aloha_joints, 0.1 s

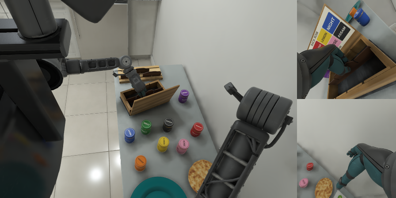R joints 64 7 -35 89 31 -98 30, 630 -19 485, 5 9 -99, 97 25 7, 96, tips 15 -12 123, 21 106 124, 4 106 125, -13 107 122. L joints -22 38 19 92 88 -63 -104, 396 465 63, 36 3 -93, -36 93 -11, 0, tips 15 -39 124, 23 -52 125, 7 -53 125, -10 -43 56. Torso joints 502. Base. Camera 254 -237 943, 16 60 -79, 98 -15 8
[-0.388, 0.663, 0.339, 1.597, 1.540, -1.103, -1.818, 0.00, 0.015, -0.039, 0.124, 0.023, -0.052, 0.125, 0.007, -0.053, 0.125, -0.010, -0.043, 0.056, 1.123, 0.127, -0.612, 1.555, 0.533, -1.703, 0.517, 1.00, 0.015, -0.012, 0.123, 0.021, 0.106, 0.124, 0.004, 0.106, 0.125, -0.013, 0.107, 0.122, 0.502, 0.000, 0.000, 0.000]

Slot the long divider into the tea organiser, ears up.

[-0.378, 0.660, 0.330, 1.578, 1.543, -1.105, -1.825, 0.00, 0.020, -0.056, 0.118, 0.021, -0.042, 0.121, 0.006, -0.046, 0.121, -0.010, -0.042, 0.056, 1.123, 0.127, -0.612, 1.556, 0.534, -1.703, 0.517, 1.00, 0.015, -0.012, 0.123, 0.021, 0.106, 0.124, 0.004, 0.106, 0.125, -0.013, 0.107, 0.122, 0.502, 0.000, 0.000, 0.000]
